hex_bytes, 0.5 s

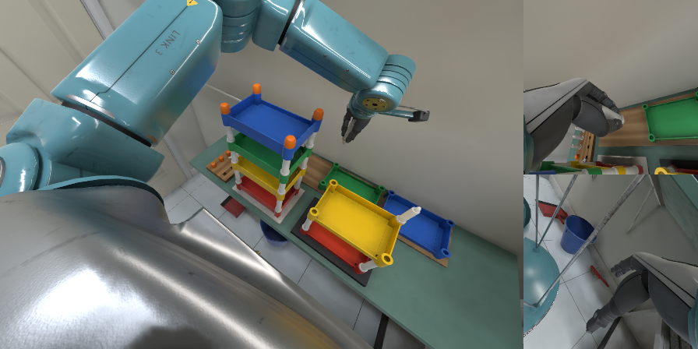R 232 859 -140, 6 100 1, 27 -2 96, 96, tips 15 -12 123, 21 106 124, 4 106 125. L 255 340 400, 4 100 1, -22 2 -98, 10, tips 15 -32 124, 21 -57 125, 4 -57 125. Base. Head 38 53. Camera 1459, 0 80 60, 100 0 0

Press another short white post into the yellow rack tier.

800800800800800800000800800800800800800800800800789BE8AF8866786516FFF800800800800800800800800800800800800800800
